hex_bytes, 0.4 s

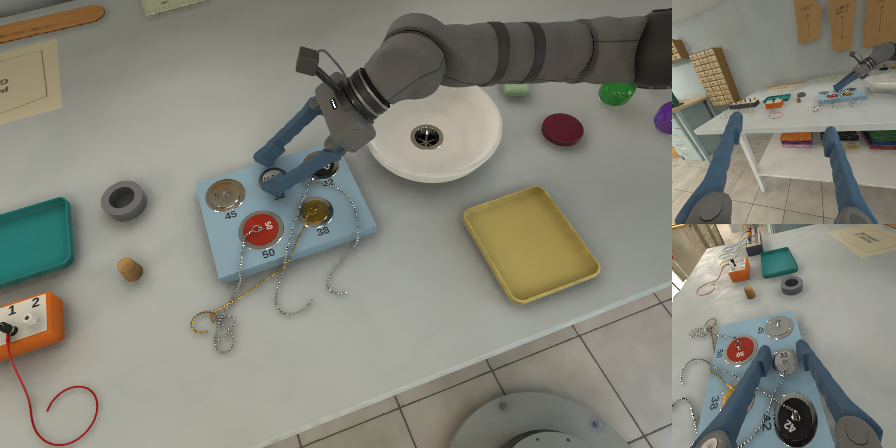R -117 530 402, -78 58 -23, -28 0 96, 39. L -76 425 -199, -56 7 82, 79 35 51, 124. Camera 572, -4 86 50, 100 4 0

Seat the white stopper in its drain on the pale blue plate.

8648007BE7FF809803E368008007FF800800800000
